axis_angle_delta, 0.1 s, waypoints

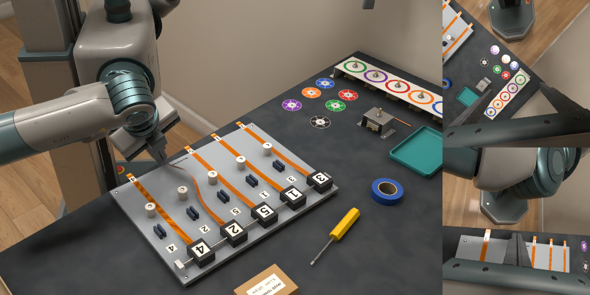R 160 -367 44, 7 47 -88, 77 53 34, 1. L 641 -41 257, 0 0 -100, 0 100 0, 128. Camera 278 -1165 738, 1 76 -65, 100 -3 -2

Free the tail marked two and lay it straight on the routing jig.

right position: 0.0 0.0 0.1; rotation: -0.99 -0.06 0.15 0.2; gripper: 2.0
left position: 0.0 0.0 0.0; rotation: -0.69 -0.71 0.13 0.1
